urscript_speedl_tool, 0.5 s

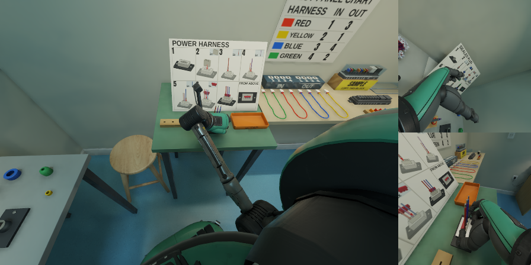R 94 461 434, -4 82 58, 100 0 7, 18, tips 18 23 107, 18 68 108, 6 44 66, -10 42 58, -22 41 53. L -563 236 -197, -6 -13 99, 98 -20 3, 96, tips 15 12 123, 21 -106 124, 4 -106 125, -13 -107 122, -28 -104 102. Base. Head -29 45. Camera 500, 4 78 63, 100 -6 0

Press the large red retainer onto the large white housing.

speedl(in_tool([0.007, 0.000, -0.010, 0.00, 0.01, 0.00]), a=5) # right
rq_move(247) # right
set_thumb([0.000, 0.006, -0.003]) # right
set_index([0.001, -0.005, -0.002]) # right
set_middle([0.000, 0.001, -0.003]) # right
set_ring([-0.002, 0.001, -0.002]) # right
set_little([-0.001, 0.002, -0.003]) # right
speedl(in_tool([0.000, 0.000, 0.000, 0.00, 0.00, 0.00]), a=5) # left
rq_move(0) # left
set_thumb([0.000, 0.000, 0.000]) # left
set_index([0.000, 0.000, 0.000]) # left
set_middle([0.000, 0.000, 0.000]) # left
set_ring([0.000, 0.000, 0.000]) # left
set_little([0.000, 0.000, 0.000]) # left
set_base([0.000, 0.000, 0.000])
set_head([0.00, 0.00])
